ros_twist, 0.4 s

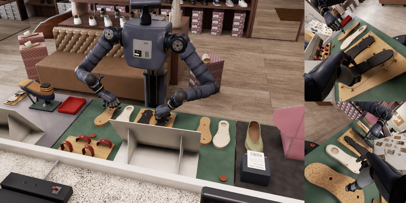R 390 -100 75, 0 3 -100, -8 100 3, 59, tips 15 -4 125, 15 97 125, 7 43 74, -10 40 66, -21 40 59. L 379 216 50, 0 -1 -100, -8 100 -1, 21, tips 16 -23 124, 15 -73 125, 6 -45 62, -10 -43 56, -22 -42 51. Camera 1548 598 988, -78 -30 -55, -34 94 -1

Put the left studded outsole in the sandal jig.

right_twist: {linear: {x: 0.000, y: -0.092, z: -0.078}, angular: {x: -0.03, y: 0.00, z: 0.00}}
right_gripper: {position: 0.059}
right_thumb: {thumb_x: 0.000, thumb_y: 0.000, thumb_z: 0.000}
right_index: {index_x: 0.000, index_y: 0.000, index_z: 0.000}
right_middle: {middle_x: 0.000, middle_y: 0.000, middle_z: 0.000}
right_ring: {ring_x: 0.000, ring_y: 0.000, ring_z: 0.000}
right_little: {little_x: 0.000, little_y: 0.000, little_z: 0.000}
left_twist: {linear: {x: 0.000, y: 0.000, z: -0.005}, angular: {x: 0.00, y: 0.00, z: 0.00}}
left_gripper: {position: 0.006}
left_thumb: {thumb_x: 0.000, thumb_y: 0.000, thumb_z: 0.000}
left_index: {index_x: 0.000, index_y: 0.000, index_z: 0.000}
left_middle: {middle_x: 0.000, middle_y: 0.000, middle_z: 0.000}
left_ring: {ring_x: 0.000, ring_y: 0.000, ring_z: 0.000}
left_little: {little_x: 0.000, little_y: 0.000, little_z: 0.000}
